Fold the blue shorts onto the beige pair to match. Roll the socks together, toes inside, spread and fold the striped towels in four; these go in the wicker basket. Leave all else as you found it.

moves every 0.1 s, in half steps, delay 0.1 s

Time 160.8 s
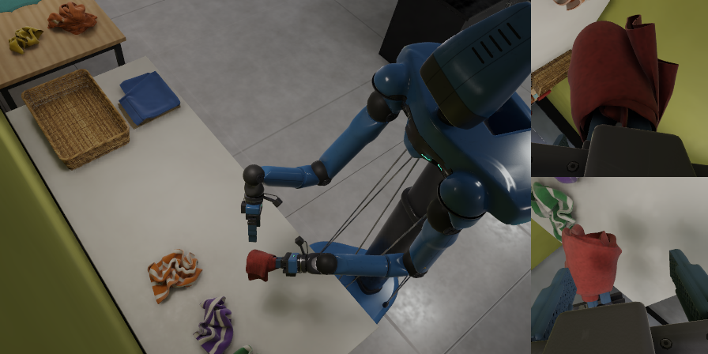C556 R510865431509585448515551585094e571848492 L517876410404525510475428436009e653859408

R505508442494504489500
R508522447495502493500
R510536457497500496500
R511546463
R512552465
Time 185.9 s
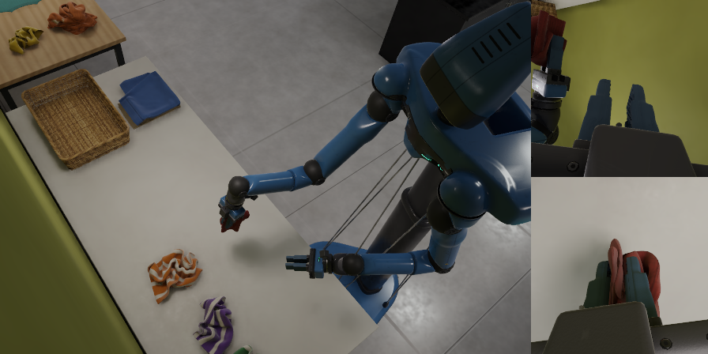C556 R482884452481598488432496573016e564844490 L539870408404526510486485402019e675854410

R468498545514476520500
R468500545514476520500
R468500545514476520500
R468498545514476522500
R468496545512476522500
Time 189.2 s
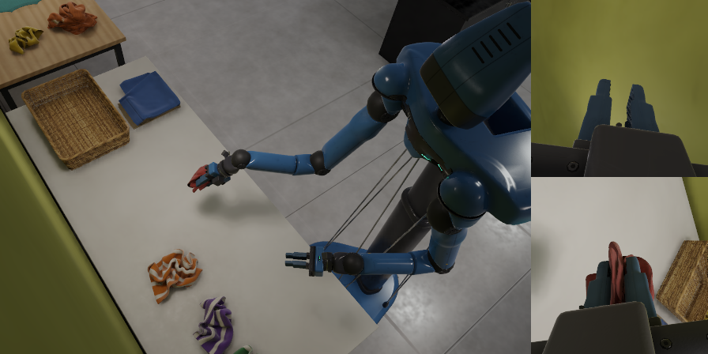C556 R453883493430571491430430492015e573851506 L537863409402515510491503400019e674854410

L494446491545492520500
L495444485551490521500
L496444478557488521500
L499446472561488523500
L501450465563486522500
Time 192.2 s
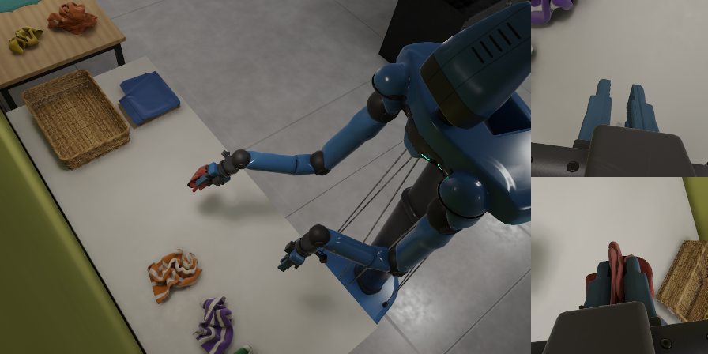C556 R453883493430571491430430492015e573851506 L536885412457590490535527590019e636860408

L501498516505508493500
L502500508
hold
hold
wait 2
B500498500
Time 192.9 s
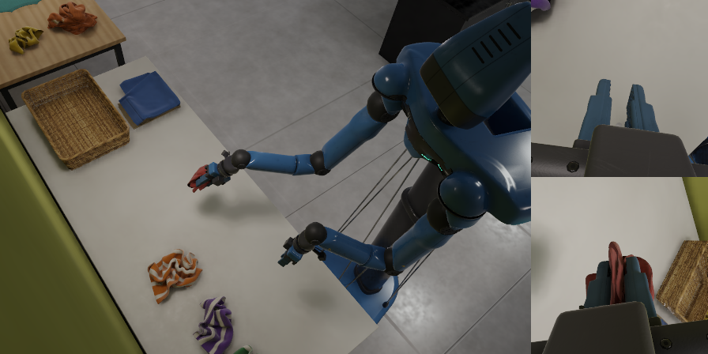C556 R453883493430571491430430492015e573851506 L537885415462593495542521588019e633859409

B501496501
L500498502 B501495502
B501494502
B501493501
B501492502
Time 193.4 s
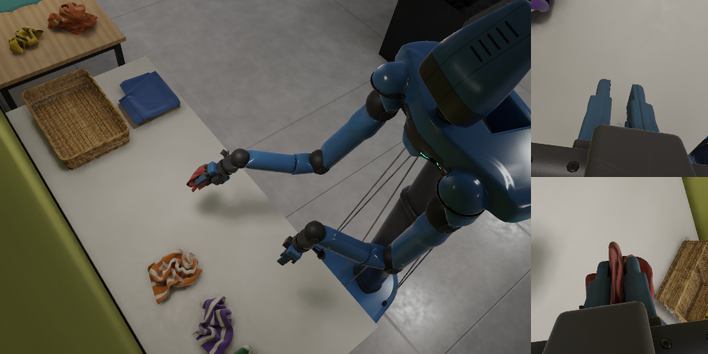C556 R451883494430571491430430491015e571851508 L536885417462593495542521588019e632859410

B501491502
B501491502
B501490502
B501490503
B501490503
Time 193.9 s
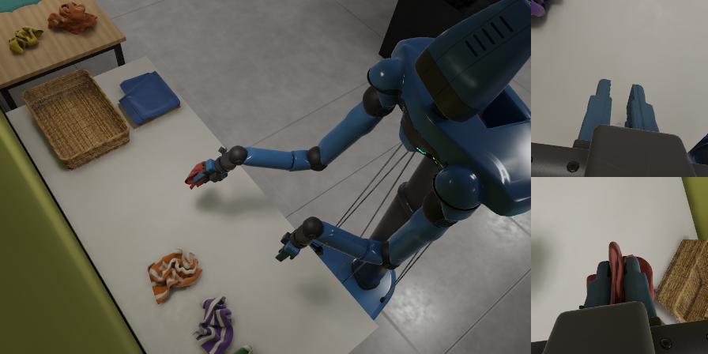C556 R449883497430571491430430491015e569851512 L534885421462593495541521589019e631859415

B501491502
B502491502
B502492502
B501492502
B500493502
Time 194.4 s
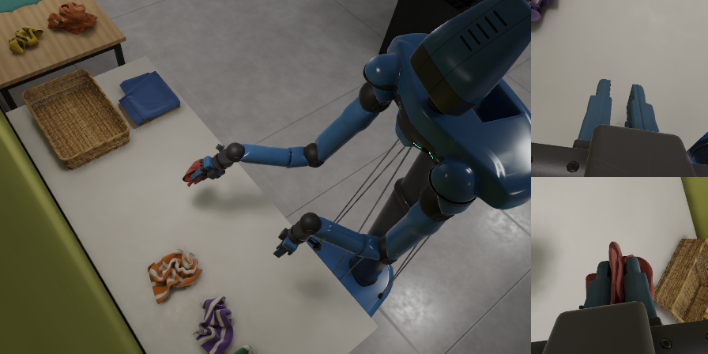C556 R447883500430571490430429490015e566851516 L533885424463593495540522589019e629859419

B500495501
B501497501
hold
B500499500
B500499500
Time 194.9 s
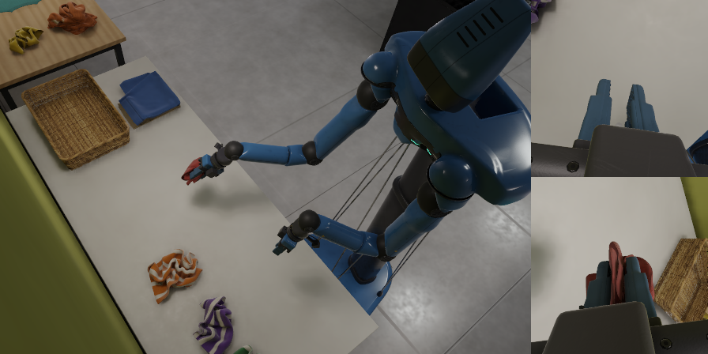C556 R445883502430571489430429490015e565851518 L532885426463593494540522589019e628859422

B500498501
B500496501
B501494501
B501494501
B501493502
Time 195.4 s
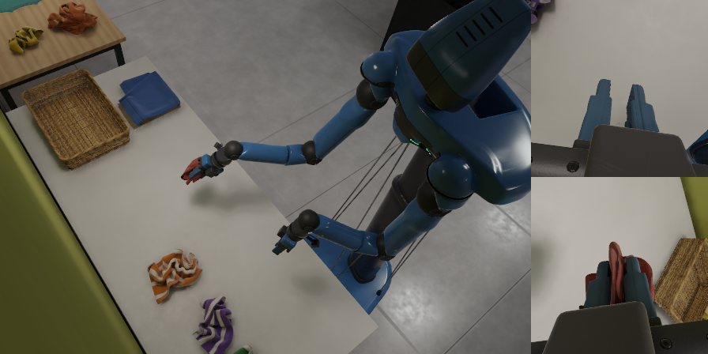C556 R445882502430571489430429490015e564851519 L531885427463593494540521589019e627859423

B501492502
B501491502
B501491502
B502490503
B502490503
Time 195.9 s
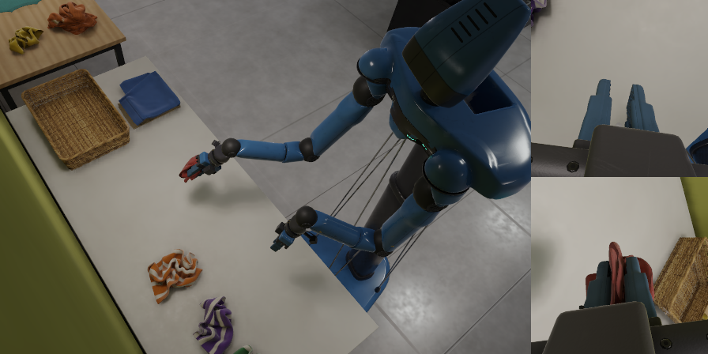C556 R443883505430571489430430489015e562851522 L530885430463593494539521590019e626859427

B501490502
B501490502
B501491503
B501492502
B501492502
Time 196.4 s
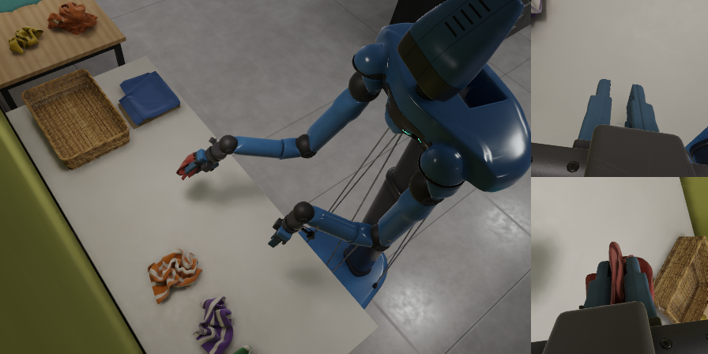C556 R440883508431571488430430488015e559851527 L527885434463593494538522590019e624859432

B501493502
B501495501
B501496500
hold
hold
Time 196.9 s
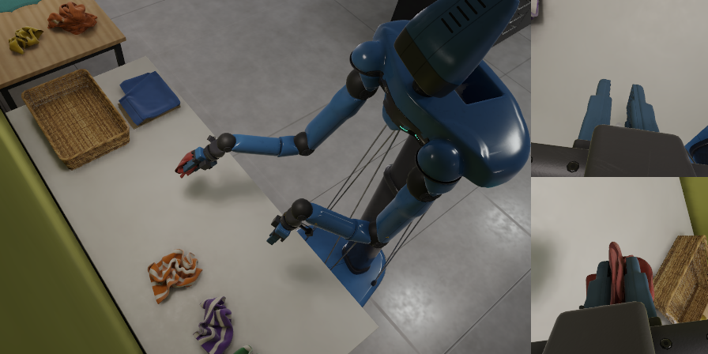C556 R438883510431571488430430488015e557851529 L526885437463593493538522590019e622859435

B500499501
B500498501
B500497501
B500495501
B501493501
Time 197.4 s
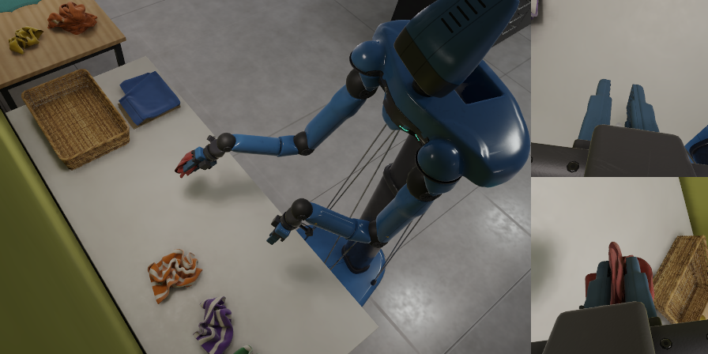C556 R438882510431571488430429488015e557851530 L526885437463593494538521590019e622859436

B501493502
B501492502
B501491502
B502491502
B502491503
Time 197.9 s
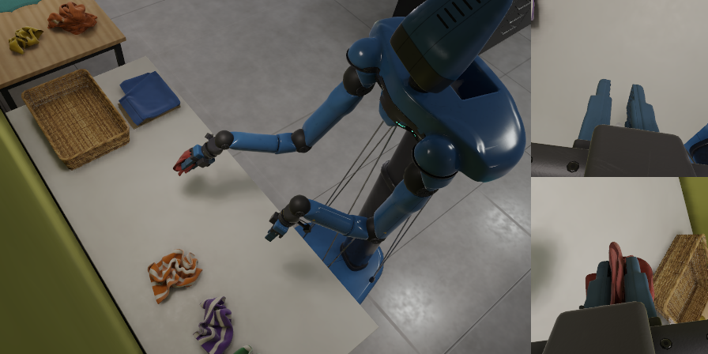C556 R435883513431571487430430487015e555851533 L524885441463593493537521590019e621859439

B501490503
B501490502
B501490502
B501491502
B501492502
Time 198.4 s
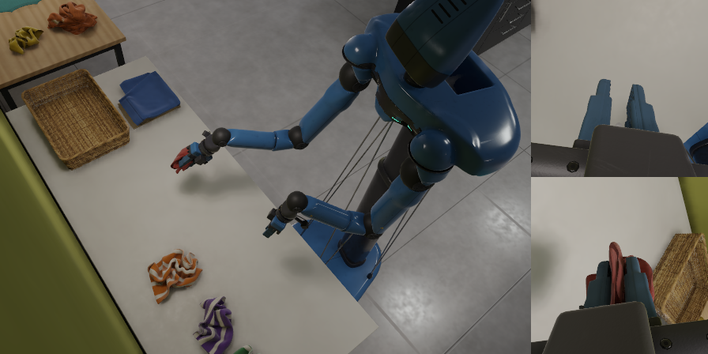C556 R433883516431571486430430487015e552851537 L522885444463593493536522591019e618859444

B501493502
B501493502
B501495501
B501496501
hold
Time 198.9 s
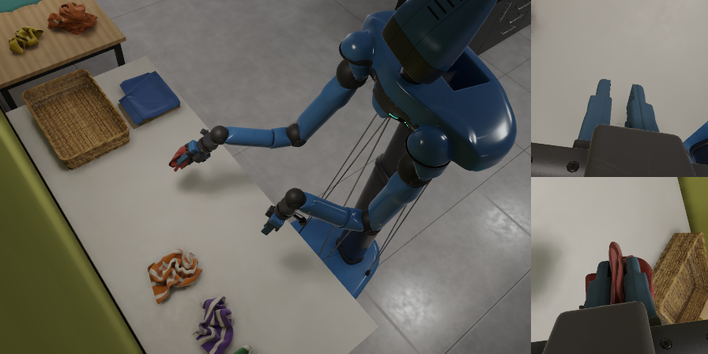C556 R431883518431571486430430486015e549851540 L521885447463593493535522591019e617859447

hold
B500499500
B500498501
B500496501
B501495501
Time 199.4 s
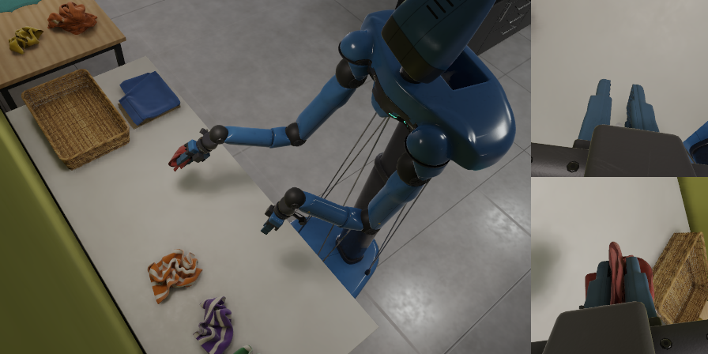C556 R430882518431571486430429486015e549851541 L520885447463593493535521591019e617859448

B501494501
B501493502
B501491502
B501490502
B501490503
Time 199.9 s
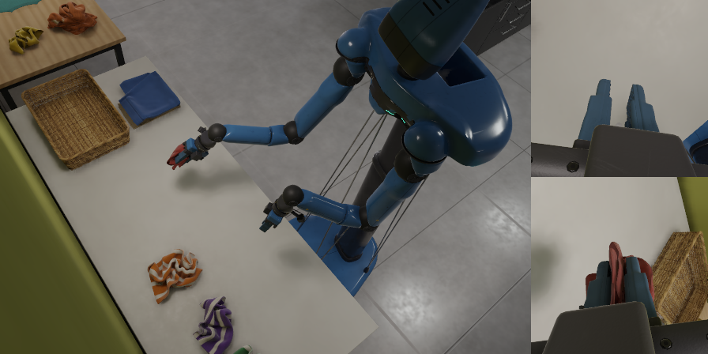C556 R428883520431571485431430486015e547851544 L519885450463593492535521591019e615859451

B501491503
B502490502
B502490502
L500500500 B501491503
B501492502
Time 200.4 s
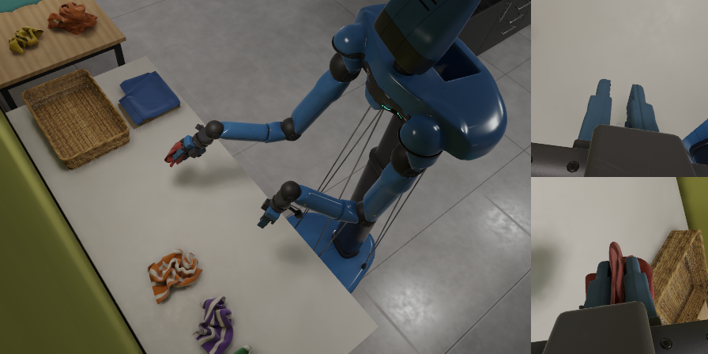C556 R425883523431571485431429485015e544851548 L517885454463593492534522592019e613859456

B501492502
B501493502
B501494502
B501495501
B500496500
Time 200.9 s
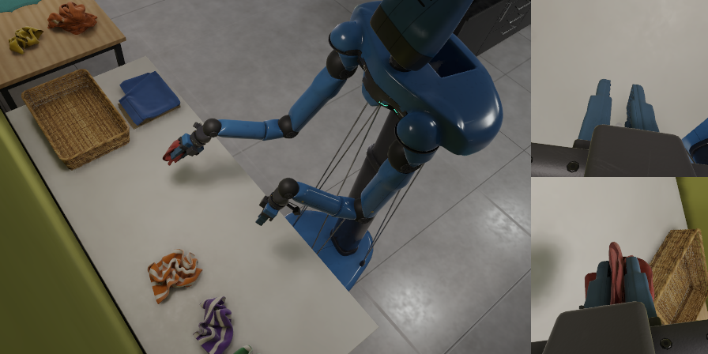C556 R423883525431571484431429485015e541851551 L515885457463593492533522592019e611859460

hold
hold
B500499501
B500497501
B501496501
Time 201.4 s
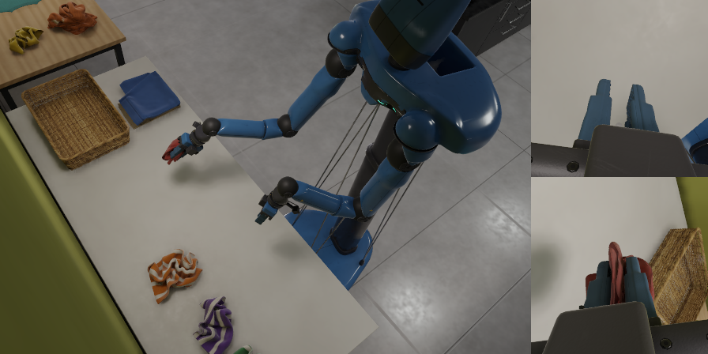C556 R423883526431571484431429484015e541851552 L515885458463593492533522592019e611859461

B501495501
R498500502 B501493502
B501492502
B501491502
B501491502
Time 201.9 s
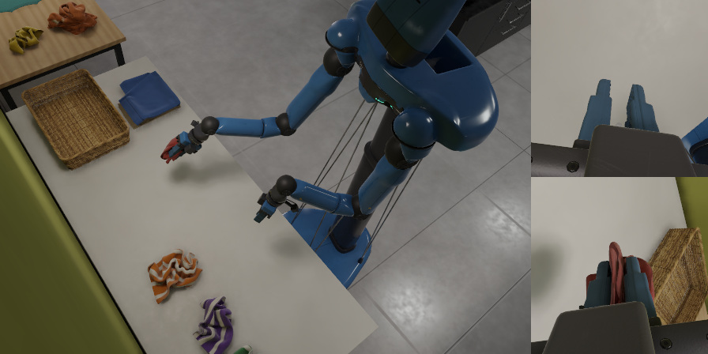C556 R421883528431571484431430484015e539851554 L513885460463593491532521592019e609859463

B501490503
B502490503
B502490502
B501491502
B501491503
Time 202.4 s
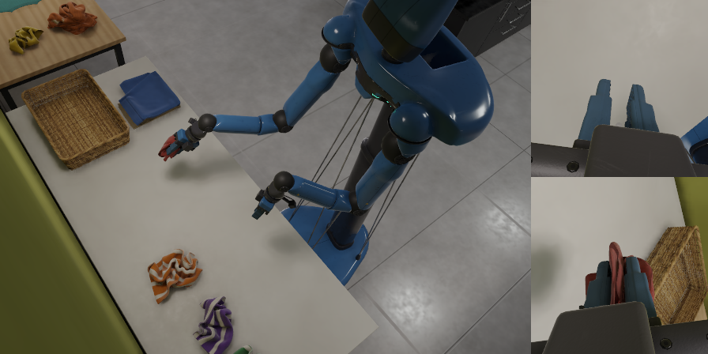C556 R418882531432571483431429483015e536851558 L511885464463593491532522592019e607859468

B501491502
B501492502
B501493502
B501494501
B501496501
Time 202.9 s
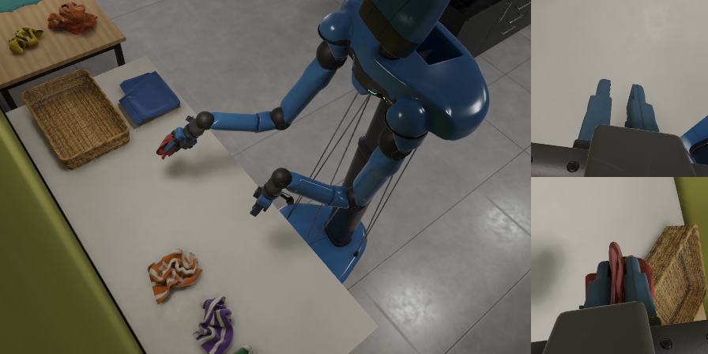C556 R416882533432571482431429483015e533851561 L509885467463593491531522593019e605859472

B500498501
hold
B500499500
B501498500
B500497501
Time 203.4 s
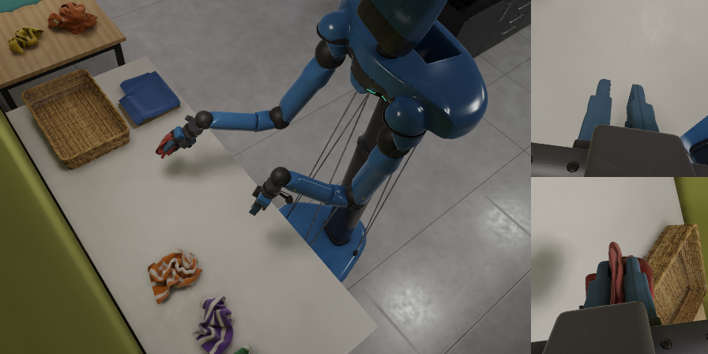C556 R415882534432571482431429483015e532851562 L508885468463593491531521593019e605859473

B500495501
B501494501
B501493502
B501492502
B501491502
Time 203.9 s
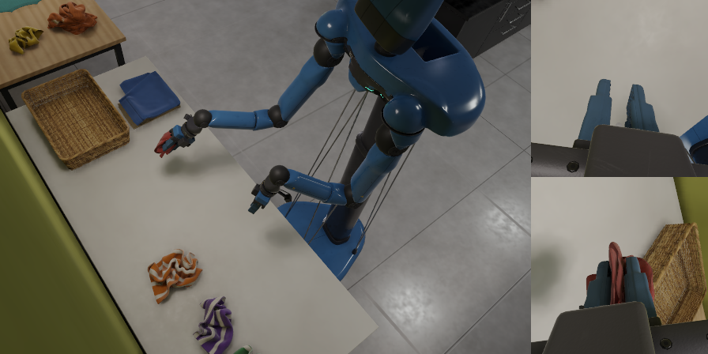C556 R413883535432571482431430482015e530851564 L507885470463593490530522593019e603859475

B502491502
B502490503
B501490503
B501490502
B501491502
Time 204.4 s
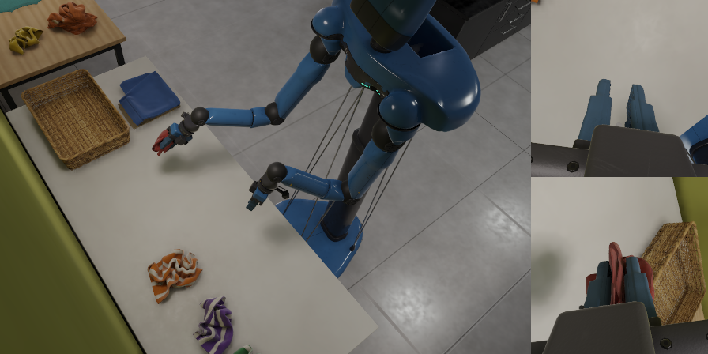C556 R410883538432571481431430482015e527851568 L505885473464593490529521593019e601859480

B501491503
B501491502
B501492502
B501494502
B501495501
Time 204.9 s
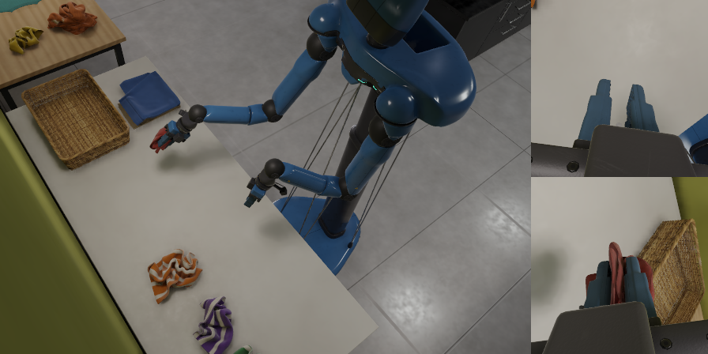C556 R408882540432571481432429481015e524851571 L503885476464593490529522593019e599859484

B501496500
hold
hold
B500499501
B500497501
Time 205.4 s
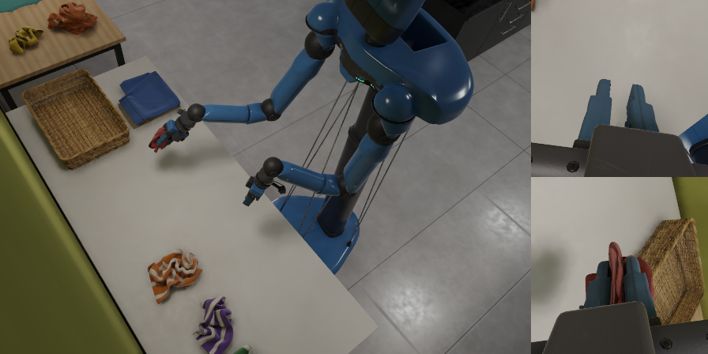C556 R407883541432571481432430481015e523851573 L502885478464593490528522593019e598859485

B500496501
B501495501
B501494502
B501493502
B501492502
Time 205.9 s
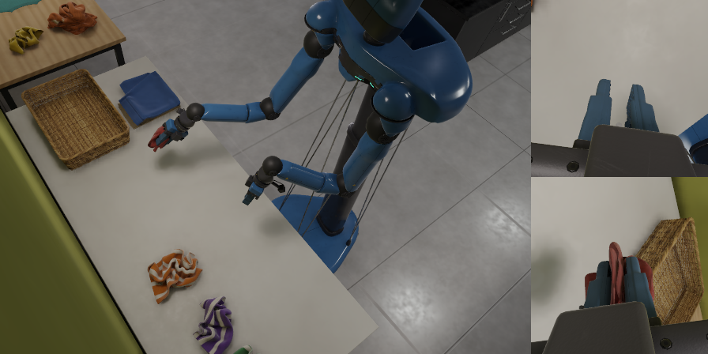C556 R405882542432571480432429481015e522851574 L501885479464593490528522594019e597859487

B501491502
B501490502
B501490502
B502490503
B502490503
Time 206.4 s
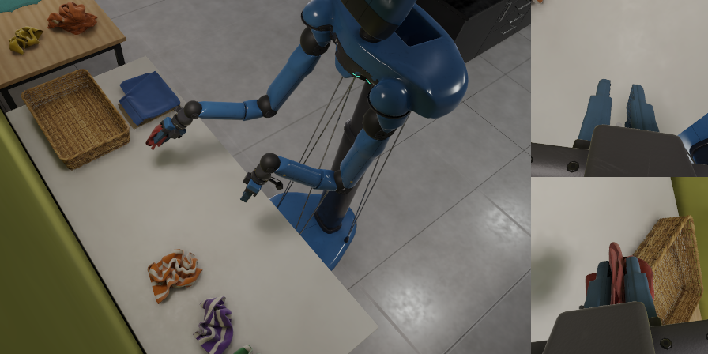C556 R403882545432571480432429480015e519851578 L499885482464593489527521594019e595859491

B501490502
B501491502
B501492502
B501493502
B501494502
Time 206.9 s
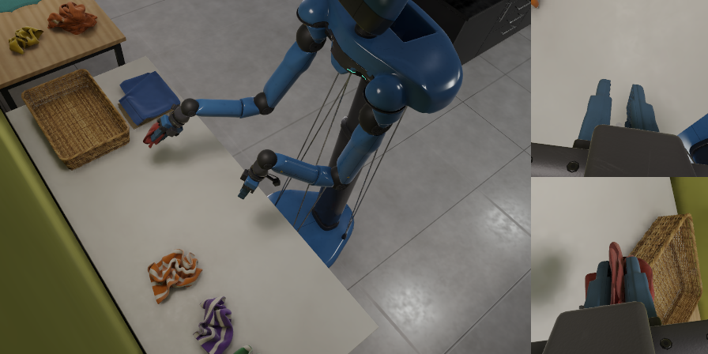C556 R400883547433571479432430480015e516851581 L496885486464593489526522594019e592859496

B501496501
B500497500
hold
B500499501
B500499501
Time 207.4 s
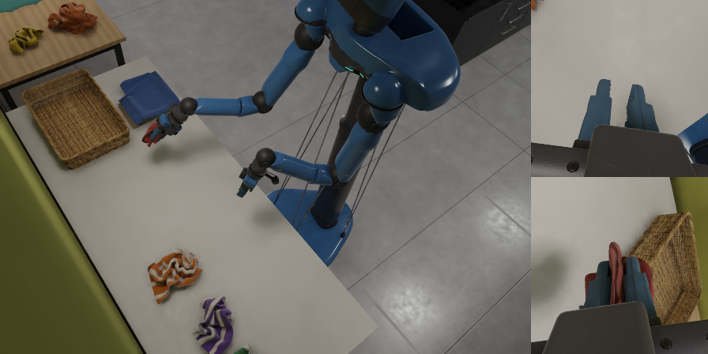C556 R398883549433571479432430479015e514851583 L495885487464593489526521594019e591859498

B500497501
B501496501
B501494501
B501493501
B501492502
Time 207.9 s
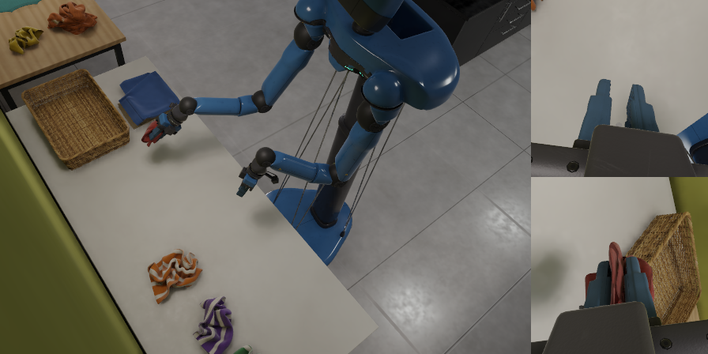C556 R398882549433571479432429479015e513851584 L494885488464593489526521594019e590859499

B501491502
B501491502
B501490503
B502490503
B502490502
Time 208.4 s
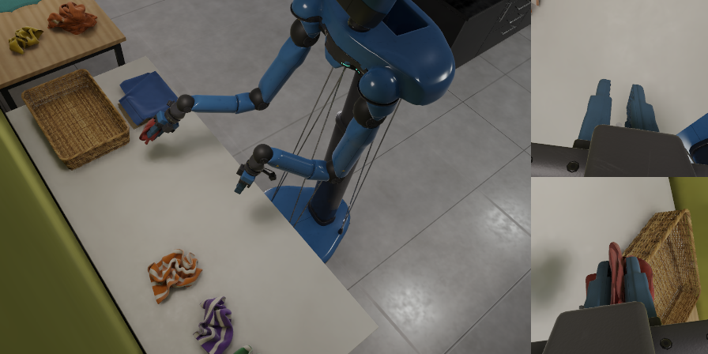C556 R395882552433571478432429478015e510851587 L492885492464593488525522594019e588859503

B501491502
B501491502
B501492502
B501493502
B501494502
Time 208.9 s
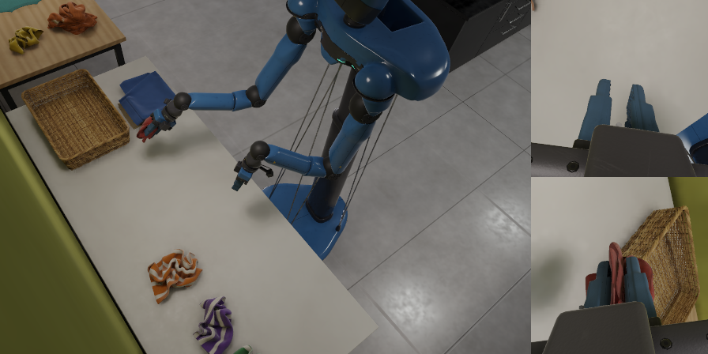C556 R391883554433571478433429478015e507851591 L489885495464593488524522595019e585859507

B501495501
B500496501
hold
hold
hold
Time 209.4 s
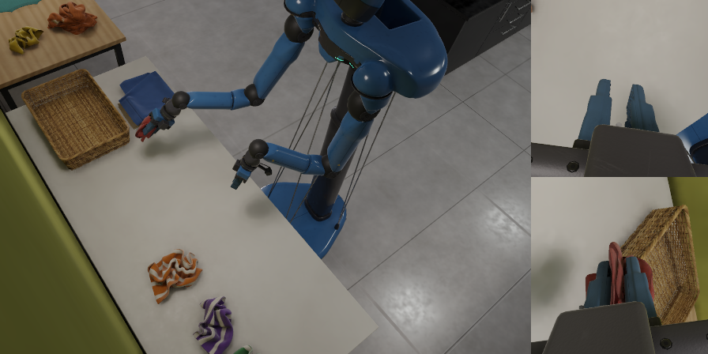C556 R390883555433571477433430478015e505851592 L488885497464593488524522595019e584859509

B500499500
hold
B501498500
hold
B500498501
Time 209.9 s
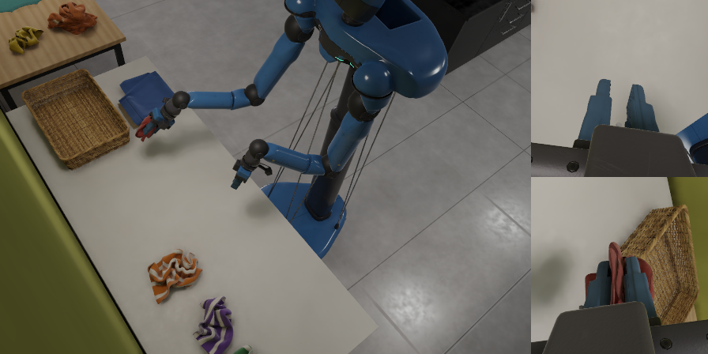C556 R390882556433571477433429478015e505851593 L488885497464593488524521595019e584859509

B500498501
B500497501
B500497501
B501496501
B501496501
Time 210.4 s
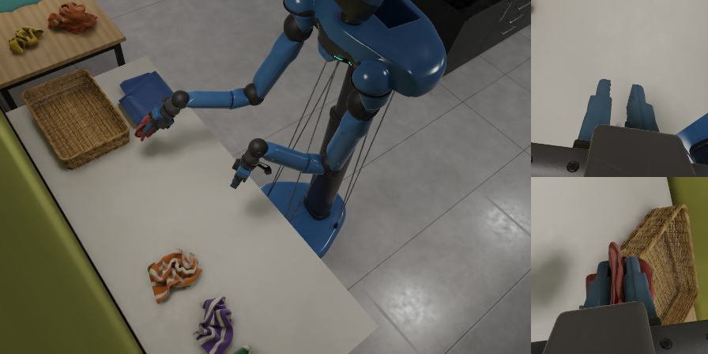C556 R389882556433571477433429477015e504851594 L488885498464593488523521595019e583859511

B501496501
B500495501
B501495501
B501495501
B501495501
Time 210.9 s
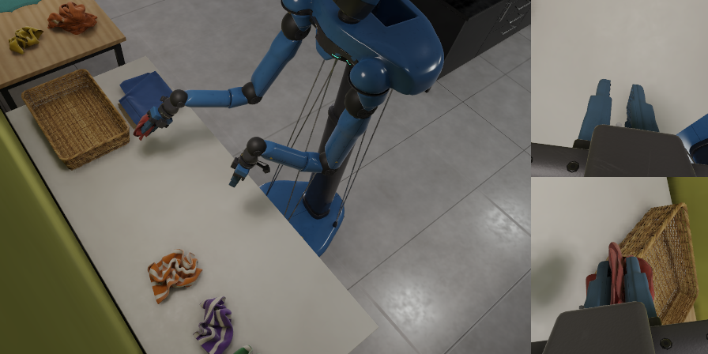C556 R388883557433571477433430477015e502851595 L486885499464593488523521595019e582859513

B500494502
B501493502
B501493502
B501493502
B501493502
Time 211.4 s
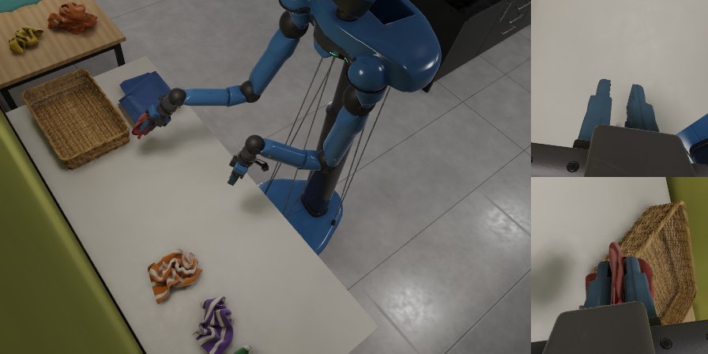C556 R386882559434571476433429477015e500851598 L485885501464593487522521595019e580859515

B501492501
B501492502
B501492502
B501492502
B501491502
